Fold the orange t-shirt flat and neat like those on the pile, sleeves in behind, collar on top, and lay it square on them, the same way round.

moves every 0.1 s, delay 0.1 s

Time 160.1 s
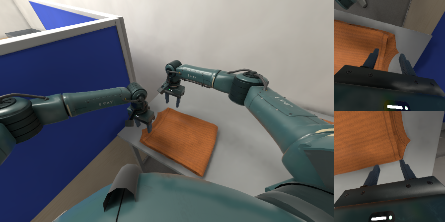C547 R512623374500600501414500550056e564557322 L473626332500600500414499550057e416553287 E485546

R547495487 L509500483
R550496487499500500503 L510500483500500500503
R551498486 L510501482
R552499485500500500504e545492480 L510500482500500500504
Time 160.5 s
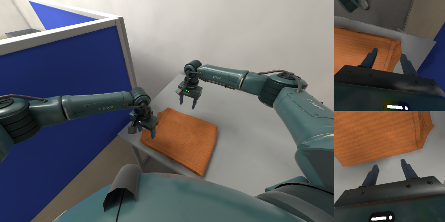C547 R533621369500600500413500550062e585556316 L477626325500600501414499550064e415553287 E485546

R551501484 L510500482
R550501485500500500504 L510500482499500499503
R548503485 L510501483
R546502486499500500503 L509500484500500500500
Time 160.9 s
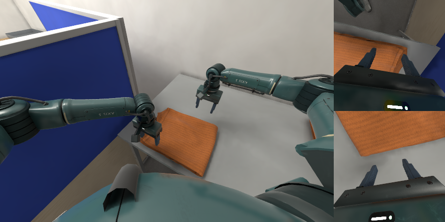C547 R555622362500600500413500550070e603553306 L481627317500600500414500550071e415554286 E485546

R543503487 L508500485
R539504487 L507500487500500500504
R534504489 L506500489
R528503491 L505500491
